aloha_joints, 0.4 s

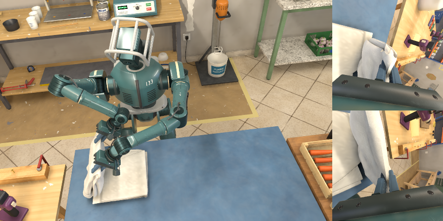R joints 136 21 -127 121 -70 101 -106, 355 -223 216, 5 -70 -71, 5 -71 70, 9. L joints 93 -5 -85 57 -70 54 61, 520 -225 206, 5 -71 -70, 4 -70 71, 10. Torso joints 333. Base. Camera 1245 93 1289, -70 3 -72, 10 99 -6
[1.616, -0.094, -1.481, 1.002, -1.224, 0.949, 1.062, 0.09, 2.379, 0.363, -2.221, 2.110, -1.217, 1.760, -1.847, 0.08, 0.333, 0.000, 0.000, 0.000]

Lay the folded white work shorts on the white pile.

[1.568, 0.004, -1.506, 1.119, -1.247, 0.904, 1.063, 0.05, 2.302, 0.254, -2.215, 2.072, -1.206, 1.709, -1.765, 0.04, 0.333, 0.000, 0.000, 0.000]
